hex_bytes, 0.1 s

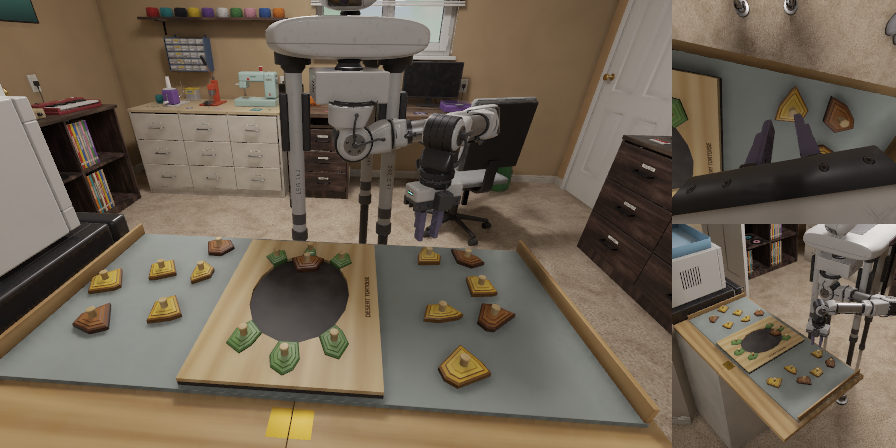R 206 369 631, 0 100 0, 94 0 35, 29. Base. Camera 449, 0 48 88, 100 -1 0

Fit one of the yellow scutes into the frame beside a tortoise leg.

7F7827818800800800BD4800800800
